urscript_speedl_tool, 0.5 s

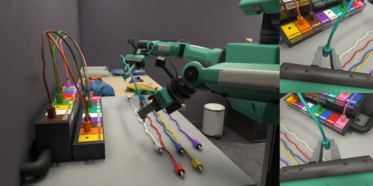R -67 186 1156, -46 60 -65, -82 0 58, 20. L 15 226 697, -66 60 46, 57 0 82, 19. Base. Camera 335, 0 23 97, 100 0 0

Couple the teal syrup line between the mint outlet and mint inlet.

speedl(in_tool([0.180, -0.007, 0.202, -0.40, 0.23, 0.23]), a=5) # right
rq_move(254) # right
speedl(in_tool([0.142, 0.140, 0.192, 0.35, 0.21, -0.21]), a=5) # left
rq_move(255) # left
set_base([0.000, 0.000, 0.000])
